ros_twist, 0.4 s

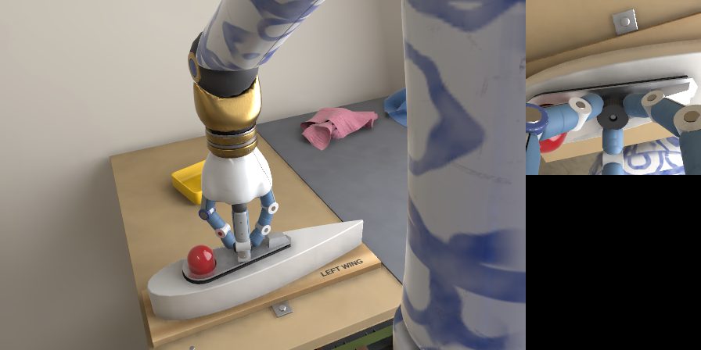R 393 41 926, 0 0 -100, -72 -70 0, 20, tips 0 -18 146, 15 9 146, -16 9 146. Base. Camera -39 168 1306, 80 -30 -52, -38 -92 -5

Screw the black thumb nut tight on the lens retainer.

twist: {linear: {x: 0.000, y: 0.000, z: 0.000}, angular: {x: 0.01, y: 0.00, z: -0.76}}
gripper: {position: 0.005}
thumb: {thumb_x: 0.000, thumb_y: 0.000, thumb_z: 0.000}
index: {index_x: 0.000, index_y: 0.000, index_z: 0.000}
middle: {middle_x: 0.000, middle_y: 0.000, middle_z: 0.000}
cmd_vel: {linear: {x: 0.000, y: 0.000}, angular: {z: 0.000}}
